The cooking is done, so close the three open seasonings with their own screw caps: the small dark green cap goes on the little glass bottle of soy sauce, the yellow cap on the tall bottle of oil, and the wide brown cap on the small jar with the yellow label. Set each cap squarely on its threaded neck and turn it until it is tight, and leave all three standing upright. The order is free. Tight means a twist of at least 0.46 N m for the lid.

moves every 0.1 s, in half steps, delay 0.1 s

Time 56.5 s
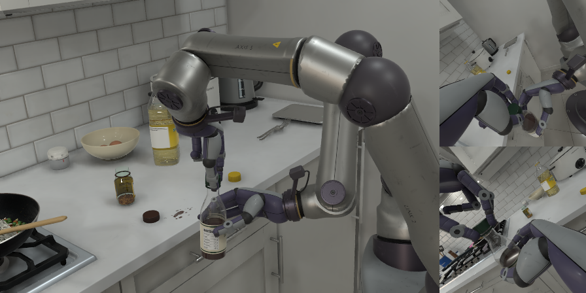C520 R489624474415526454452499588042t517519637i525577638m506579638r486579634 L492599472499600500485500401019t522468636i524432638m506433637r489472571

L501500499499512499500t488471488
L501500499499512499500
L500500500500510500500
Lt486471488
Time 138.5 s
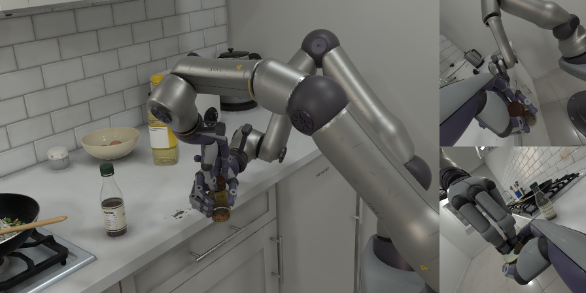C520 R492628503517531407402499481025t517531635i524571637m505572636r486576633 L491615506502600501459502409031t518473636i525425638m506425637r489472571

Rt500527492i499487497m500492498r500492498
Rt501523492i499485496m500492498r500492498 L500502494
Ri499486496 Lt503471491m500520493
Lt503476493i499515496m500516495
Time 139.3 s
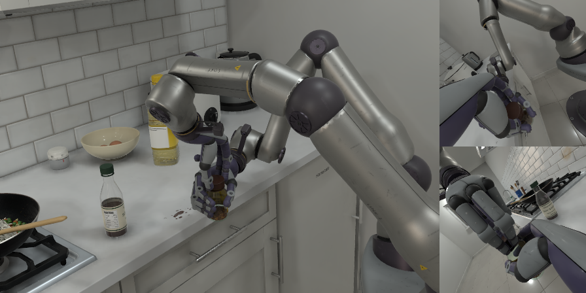C520 R492628503518531407402500480016t515536634i524570637m505568636r486573632 L492615505502600502457502410035t511474636i525423638m506421638r489472571

Lt500502499i500499499m500498500
Lt500506500i500496500m500496500r500500502
Rt504521493i499486496r500493498 Lt503507501i501494500m500494500r500499509
Lt504505501i501494500m500494500r500499512
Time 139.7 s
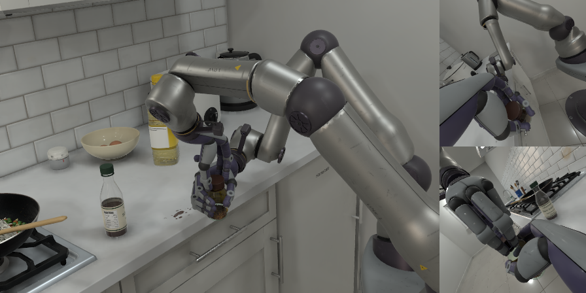C520 R492628504519531407402500480015t515537634i524570637m505567635r486573632 L492615505502600501456501410043t511477636i525420638m505416638r489472572

Rt503520493i499486496m500494498r500493498 Lt504502501i500497500m500496500r500499512
Rt502519494i499486496 Lt503501500m500499500r500498509
Rr500494498 Lt502500500i500501500m500503500
Ri499486496 Lm500505500
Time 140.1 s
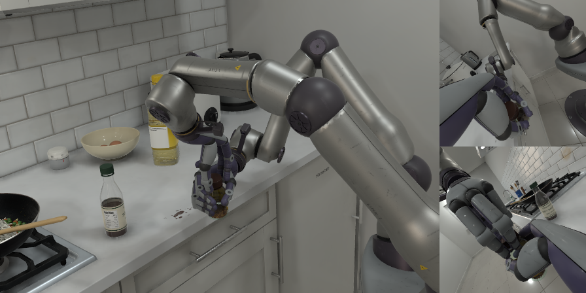C520 R492627504519531407402500480010t517540633i524568637m506564635r487570632 L492615505502600500456501410051t515481637i526416638m505411638r489471586

L497500503r500499502
L494500503500498500500
L493500502500480500500m500503500
L496500499500458500500
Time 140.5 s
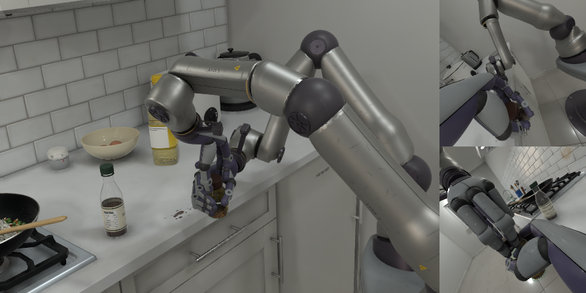C520 R492627504519531407402500480010t517540634i524568637m505564635r487569632 L491615505502600500458501409049t516481636i525416638m505414638r489469588

Ri499484495m500496499 L500500497497446500500m500504499
L499500499497446500500m500505499
L497498497499464501500m500506499
L497498497501486501500m500506499
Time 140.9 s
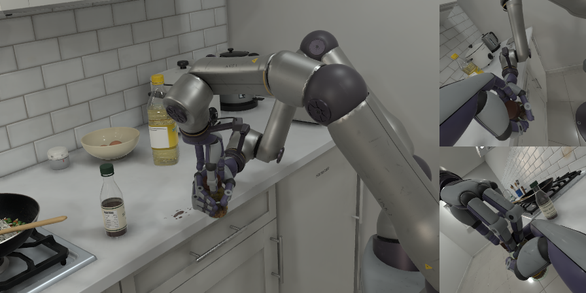C520 R492628504519531407402500480008t517542633i524568637m506563635r487568631 L491615505502600500493500400049t516481637i525416638m506413638r489469588

L497500497m500507499
Ri499483495r500496499
Lm500507498
L497500497503502500500m500507498
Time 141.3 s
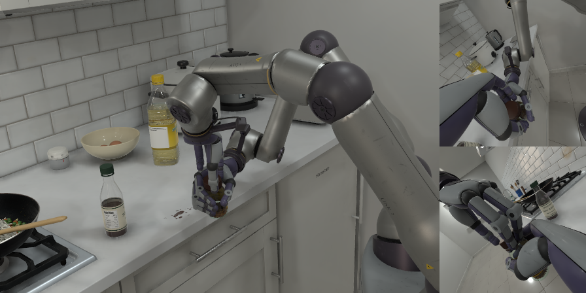C520 R492628504519531407402500480008t517541633i524568637m506563635r487568631 L491615505502600501496501400049t516481637i525416638m506414638r489469588

Ri499482494r500496499 L496498499506506500500m500507498
L494496500511512499500
L496496502515518498500m500506499
L496496502518520498500
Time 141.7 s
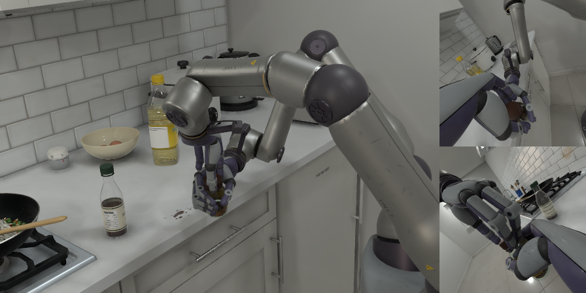C520 R492627504519531407402500480007t516541633i524568637m506562635r487566631 L490614506503600507489507401047t516481637i525416638m506418637r489469588

L496496502517518496500
L497496500514514496500m500501499
L499496501510510498500m500499500
L499498501506506500500
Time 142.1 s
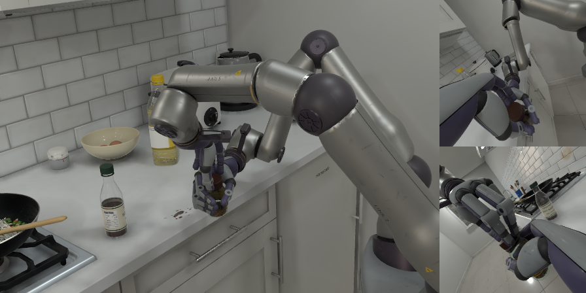C520 R492627504519531407402500480007t516541633i524567637m506562635r487567631 L490614507506598517477518404046t516481637i525416638m505421637r489469588

Lm500497501
Lm500496501
hold
hold
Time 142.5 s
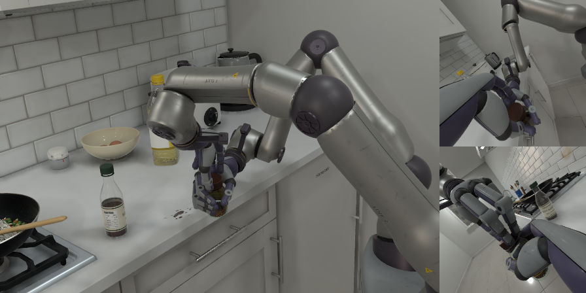C520 R492627504519531407402500480007t516541633i524567637m506562635r487567631 L490613507506598519476520405048t516481637i525416638m506417638r489469588

L501504501
L504506504
hold
hold
L500500500
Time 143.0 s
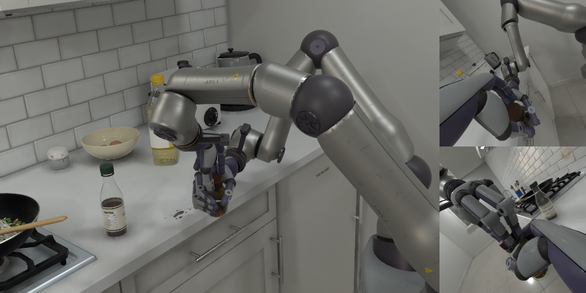C520 R492627504519531407402500480007t516541633i524567637m506562635r487567631 L490614508506598519476520405048t516481637i525416638m506416638r489469588

Rt503517494i499483493r500496499
hold
hold
Rt499513496i499489497m500497500r500502502 Lt500498500i500502500
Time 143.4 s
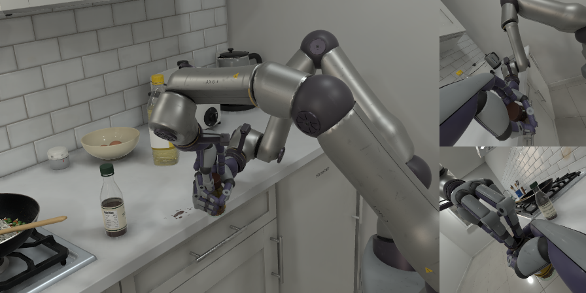C520 R492627504519531407402500480000t517548631i523559634m505561634r487564630 L490614508506598519476520405048t516481637i525416638m505415638r489469588

Lt500495500i500505500
Rt500513495i499488496m500497500r500502502
Rt501515494i499487495m500496499 Lt500496500i500505500
Rt502516494r500498500 Lt500497500i500499500
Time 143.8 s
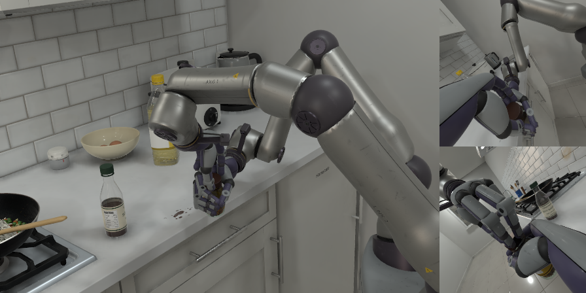C520 R492627504519531407402500480000t514548632i523558635m505558634r487566632 L490614508506598519476520405042t516476637i525420638m506415638r489469588

Ri499487495 Lt500497500i500499500
Rt502517493m500497499 Lt500497500
Lt500497500
Rt502518493r500499500 Lt500497500
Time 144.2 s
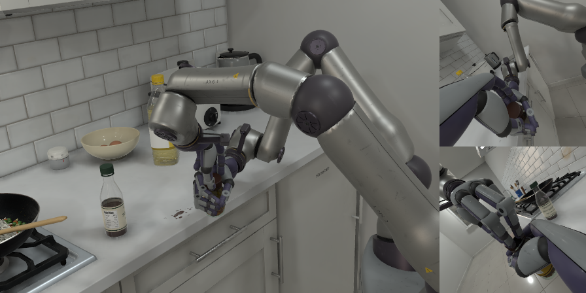C520 R492627504519531407402500480000t514547633i523557635m505557634r487564632 L490614508506598519476520405040t516473637i525419638m506415638r489469588

Lt500497500
Lt500497500
Lt500497500
Ri499486495m500497499r500498500 Lt500497500
hold
Lt500498500
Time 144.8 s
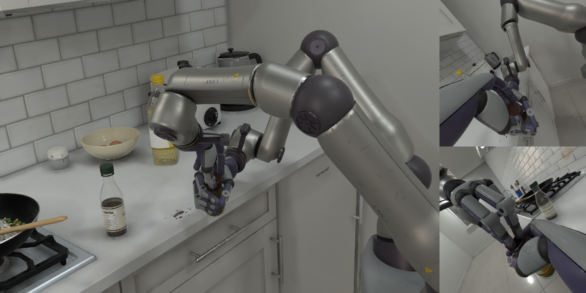C520 R492627504519531407402500480000t514547633i523557635m505557635r487562632 L490614508506598519476520405034t517468637i525419638m505415638r489469588

Lt500498500
Lt500498500
Rt503519492i499486493r500498500 Lt500502500
Lt500491497i500506499m500507498r500501498
Lt502479492i499513497m500513496r500502495
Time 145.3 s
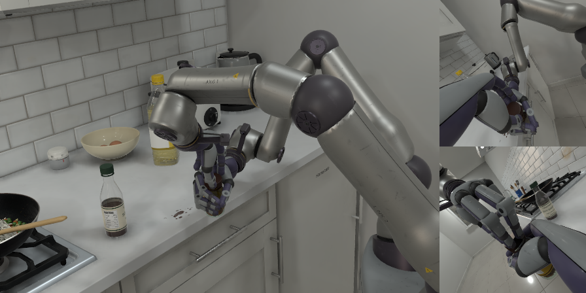C520 R492627504519531407402500480000t514547633i523556635m506557635r487561632 L490614508506598519476520405034t517467637i525419638m506415638r489469588

Rt505518493i499488495r500497499 Lt503469487i499518495m500518494
Rt503519493i499487495r500498500 Lt503475489i499515496r500501495
Rt505519493r500498499 Lt503474489m500516495r500501495
Lr500501495
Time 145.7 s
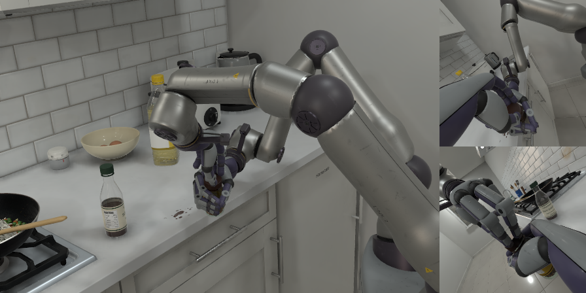C520 R492627504519531407402500480000t514547633i523557635m506557635r487559632 L491614508507598519475520405024t517462635i525424637m505418637r489471583

Li499513497r500501495
Lr500501495
L499500499500506500500r500501495
L497500500500514503500r500500495
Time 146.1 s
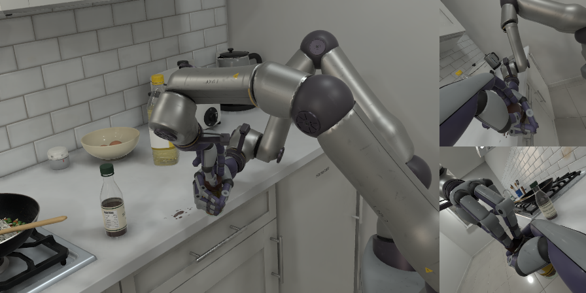C520 R492627504519531407402500480000t515547634i523557635m505557635r488558632 L491614508507598519475520405023t517462635i525425637m505419637r489472576

L497502500502520504500
L499502499502522504500r500499497
L497502497502522504500
L499502499502520504500
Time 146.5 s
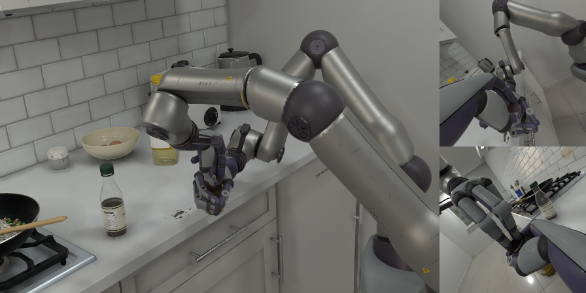C520 R492627504519531407402500480000t515547634i523557635m506557635r488558632 L491614508507598518461520410022t520462636i525426636m506419637r489472572

Ri499486494m500496498r500498499 L499502499502516504500
hold
hold
hold
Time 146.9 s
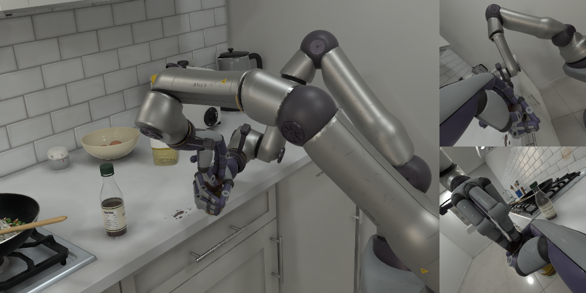C520 R492627504518531407402500480000t515547634i523556635m506556635r488558631 L490614508507598519453520414021t522461635i524427636m505419637r489472571

hold
L501488496t498478491i499508498m500513496r500500501
R496500502 L501474490499500501500t496496498i500498501m500504499r500500507
R482502505497504497500 L501456487499494501500t495518501i501487501m500494500r500499513
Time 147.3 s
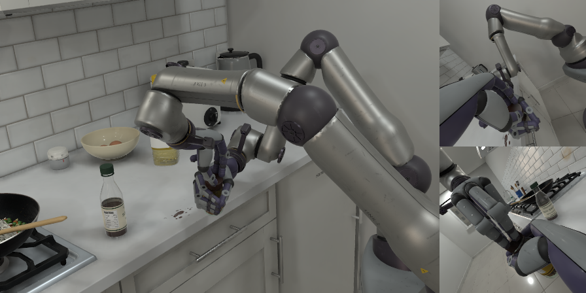C520 R492627504518531407402499480000t515547634i523556635m505556635r488557631 L490613507507598519453520414020t522460635i524427636m505419637r489472572

R464502507491508498500 L498450490499486499500t496533504i502481502m500487502r500499513
R445500507487510499500t505519492m500496498 L493466496497476497500m500488502r500497510
R430500506484514499500 L486486504496468499500r500498506
R425500508483516498500 L483498509496464499500m500498500
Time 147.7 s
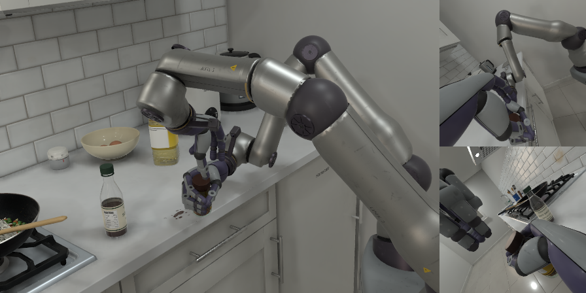C520 R484627505514525404401499485000t515547634i523556635m505556635r488557631 L490605505506598518463519409053t517482637i526412638m505412638r489471585

R424500509483516498500 L482500511497464497500
R431506508484514499500 L482502511497464497500
R444512506487512499500 L482502511496464499500
R466518505493508499500 L482502511496462499500
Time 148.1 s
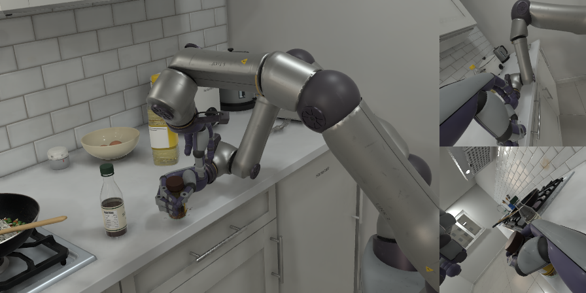C520 R466628507503512401400499496000t515547634i523556635m506556635r488557631 L485605507503599516492516402060t516487637i526410638m505410638r489469588

R489520501 L482500511497462497500
R499518499r500498499 L484500512497464497500
R500516500500502500500 L482502511496464499500
R501510501 L483502509496464499500
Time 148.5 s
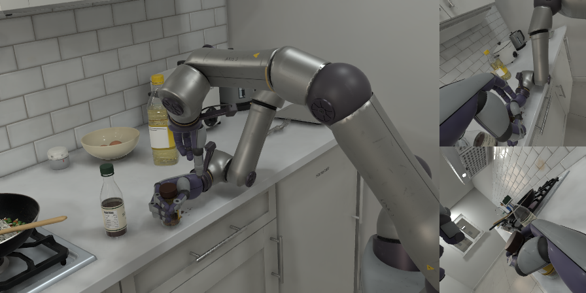C520 R463631507501510400400500499000t515547634i523556635m506556635r488557631 L481605509501599514517514402060t516487637i526410638m505410638r489469588

L482502511496464499500
R501510499 L484502512496462499500
L482502511496462499500
L482502511496464499500
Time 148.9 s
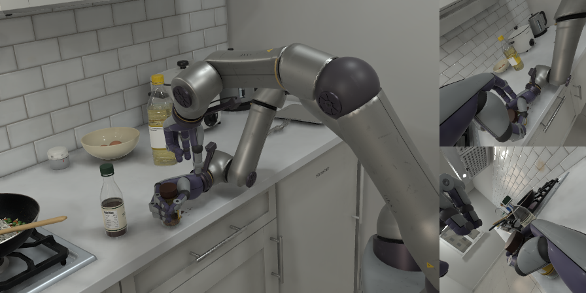C520 R463631507500510401400499500000t516547634i523556635m506556635r488556630 L477606512499599511547510412060t516487637i526410638m506410638r489469588

L481504512496464499500
L482504514496462499500
L481504512496462499500
L482504511496462499500
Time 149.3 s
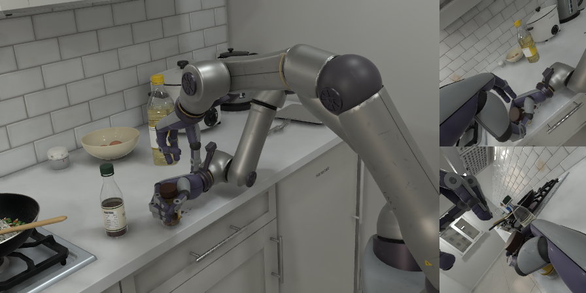C520 R463631507500511401400499500000t516547634i523556635m505556635r488556630 L473606514498600508570507428060t516487637i526410638m506410638r489469588

L482504511496462499500
L481504512496462499500
Rt505519493i499487495 L481502512496464499500
L482502511497464497500
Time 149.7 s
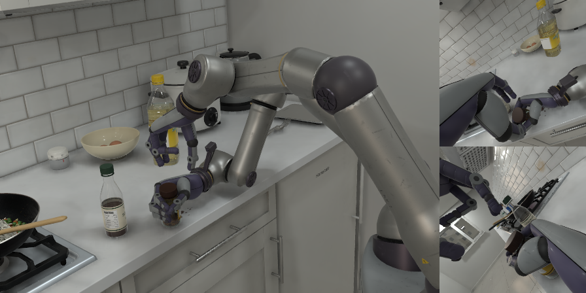C520 R463631507500511401400499500000t516547634i523556635m506556635r488556630 L469607516498600504587504451060t516487637i526410638m505410638r489469588

L481502509497464497500
L479504511496462499500
L481504512496464499500
L486502509496472499500
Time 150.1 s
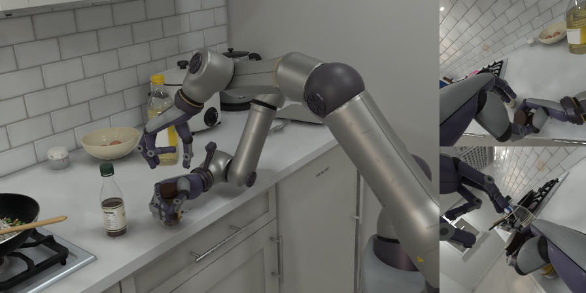C520 R463631507500511401400499500000t516547634i523557636m506555635r488556630 L465607519499600501597501477060t516487637i526410638m506410638r489469588

L492502506496482499500
L496502502499492499500
L497500500500498500500
hold
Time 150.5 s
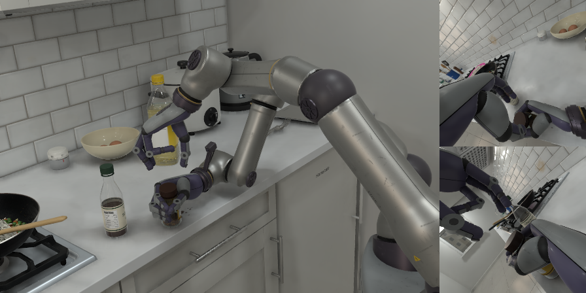C520 R463631507500511401400499500000t517547634i523557636m505555635r488556630 L463608519500600500599500488060t516487637i526410638m506410638r489469588

hold
R501506499t503514495i499489495m500497499
R501502499t501505499i500496499m500499500
Rt500499500i500501500m500501500r500501500
Ri500502501m500502500r500502500
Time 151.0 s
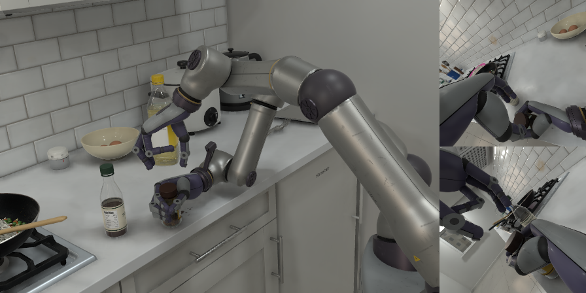C520 R463631507500511401400499500000t516545635i523558636m506556635r488556630 L463607519500600500599500488060t516487637i526410638m505410638r489469588

Rt500499500i500502500m500502500r500503500
Rt500499500i500502500m500503500r500503500
Rt500494500i501506500m500508501r499506501
Rt500484501i501514500m500514502r499511502
Rt500478501i502520500m500514501r498518503
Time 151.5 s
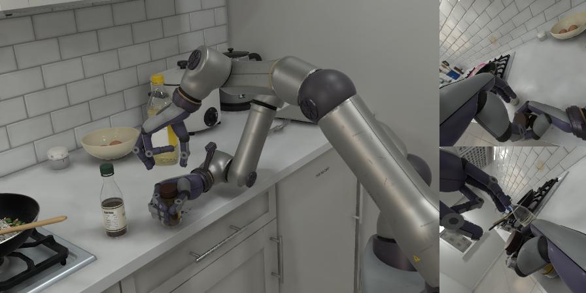C520 R463632507500510401400500500002t516542635i523562637m506560635r487561631 L463607519500600500599500488060t516487637i526410638m506410638r489469588

Rt500478501i502520500m500515501r498521502
Rt500480501i502518501m500520501r499516502
Rt500482501i502517501m500522502r499516501
Rm500518501r499515500
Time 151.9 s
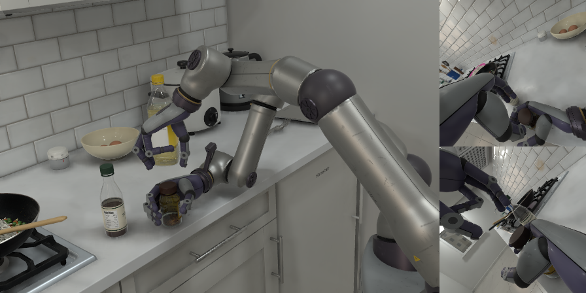C520 R463632507500510400400500500049t516517636i526586637m505580637r485583634 L463607519500600500599500488060t516487637i526410638m505410638r489469588

hold
hold
hold
hold
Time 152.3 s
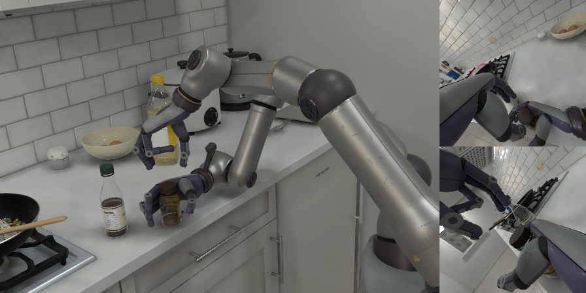C520 R463632507500510400400500500076t516505637i527597638m505598638r484598634 L463607519500600500599500488060t516487637i526410638m505410638r489469588

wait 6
R499502513503502500500t500503500i500495500m500495500r500495500
R497504524504504498500
R498504536506508500500t500503500
R498506538508512500500t500503500r500499500
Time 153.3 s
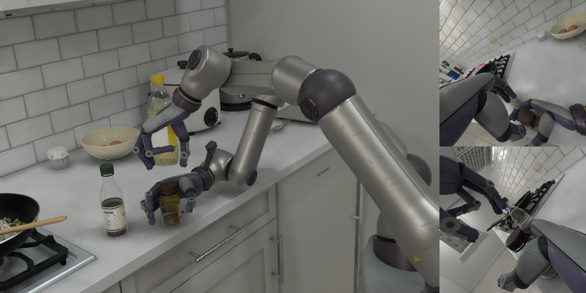C520 R463632510498512401400500502070t516507637i526593638m506594638r484594634 L463607519500600500599500488060t516487637i526410638m505410638r489469588

R499506537511520499500t500501500i500499500m500499500
R501502525513528498500t500506500i500495500m500497500
R504502517514530496500t500499500i500499500m500500499
R505502513514530496500t500505500i500498500m500499500
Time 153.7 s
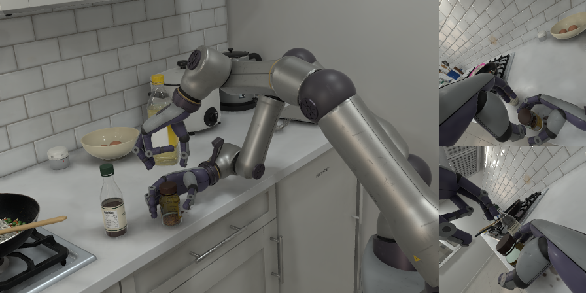C520 R462633518482520404402500519064t516511637i526590638m505592638r484593634 L463607519500600500599500488060t516487637i526410638m505410638r489469588

R505500510511530497500t500499500i500503500m500501500
R505500510511530497500m500501500
R503502508511524497500
R503500506507516498500
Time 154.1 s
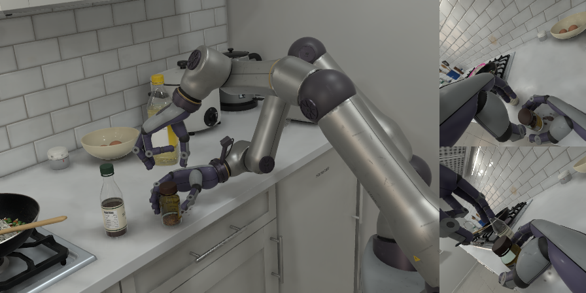C520 R462634521462529412408500540065t516511637i526592638m505592638r484593634 L463607519500600500599500488060t516487637i526410638m505410638r489469588

R501500501504508498500
hold
hold
hold
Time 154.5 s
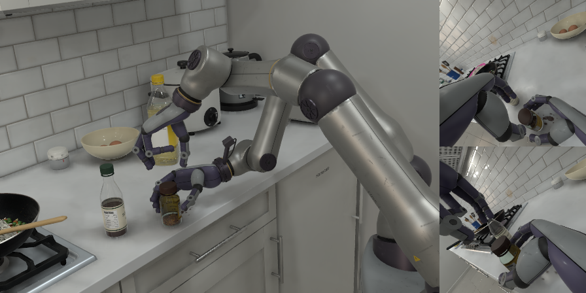C520 R463634521458531415411500545066t516510637i526592638m506593638r484593634 L463607519500600500599500488060t516487637i526410638m505410638r489469588

Rt500504500i500495500m500495500r500495500 L499512501t500499500
R500500503 L500524503t501492500i500503500m500504500r500500498
Rm500495500r500495500 L500536503t500497500i500502500m500502500r500500499
R501500501t500504500i500495500m500495500r500495500 L499540504t500495500i500503500m500502500
Ri500495500m500495500r500495500 L497536503t501488498i499508499m500507498r500501497
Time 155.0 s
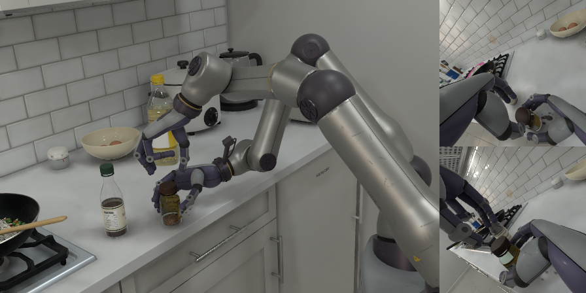C520 R463634522458531415410500545058t516514637i526588638m505588638r485589634 L463612520500600500599500488053t517482637i526412638m505413638r489469587

Rt500503500i500495500m500495500r500495500 L499528501t500498500i500502500m500502500r500500501
Rt500504500i500495500m500495500r500495500 L499524499t500504500
Rt500505500i499495500m500495500r500495500 L499518499
Ri499495500m500495500r500495500 L500512500
